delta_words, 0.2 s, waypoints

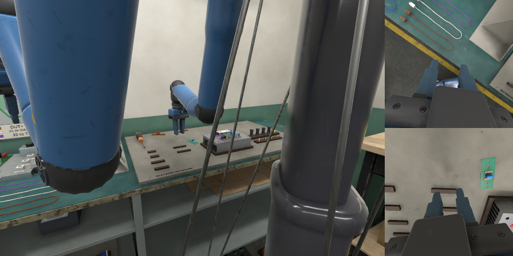R -70 293 929, 0 100 -1, 79 0 61, 27. L -405 97 451, -32 91 27, 64 0 77, 38. Base. Camera 386, 0 28 96, 100 1 0

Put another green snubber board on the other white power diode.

R right 45 down 10 away 36 cw 1 L left 1 B500500500
